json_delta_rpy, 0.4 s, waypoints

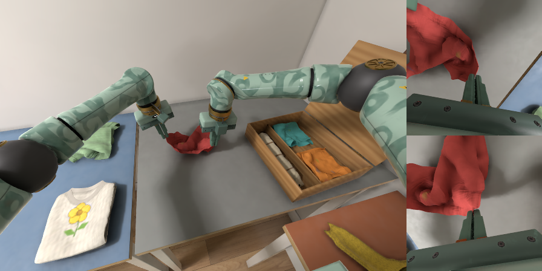R 539 -153 73, -1 9 -100, 0 -100 -9, 2. L 613 15 81, 0 -16 -99, -21 96 -16, 2. Base. Head -14 46. Camera 174 -20 503, 68 -17 -72, -25 -97 0

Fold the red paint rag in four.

{"right": {"position": {"x": 4.0, "y": -8.9, "z": 23.9}, "rotation": {"roll": 2.1, "pitch": 1.4, "yaw": -12.8}, "grip": 0.04}, "left": {"position": {"x": -6.9, "y": 4.4, "z": 21.8}, "rotation": {"roll": 1.5, "pitch": 2.4, "yaw": 12.6}, "grip": 0.04}, "head": {"pan": 0.2, "tilt": 0.1}}
